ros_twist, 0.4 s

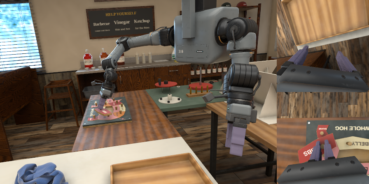R 504 -380 96, 42 -10 -90, -24 -97 -1, 14. L 433 468 172, 34 13 -93, -73 -59 -35, 94. Base. Camera 911 740 487, -51 -82 -26, -83 55 -7

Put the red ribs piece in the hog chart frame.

right_twist: {linear: {x: -0.150, y: -0.173, z: 0.001}, angular: {x: 0.00, y: 0.01, z: -0.63}}
right_gripper: {position: 0.000}
left_twist: {linear: {x: 0.000, y: 0.000, z: 0.000}, angular: {x: 0.00, y: 0.00, z: 0.00}}
left_gripper: {position: 0.094}
cmd_vel: {linear: {x: 0.000, y: 0.000}, angular: {z: 0.000}}
